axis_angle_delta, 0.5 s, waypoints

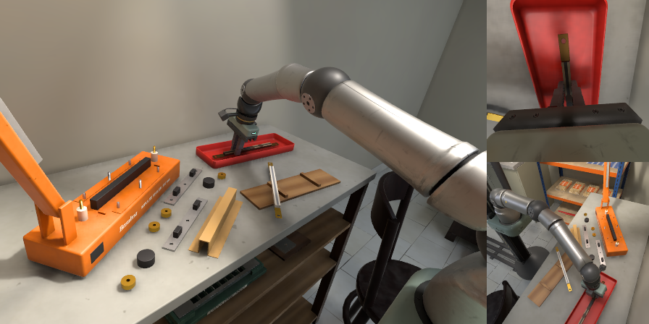R 772 -217 23, 21 -2 -98, 97 -11 21, 13. Base. Camera 107 484 465, 59 -67 -45, -70 -71 13

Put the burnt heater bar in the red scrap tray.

position: 0.0 0.0 -0.3; rotation: -0.94 -0.28 -0.21 0.1; gripper: 2.8
base: 0.0 0.0 0.0
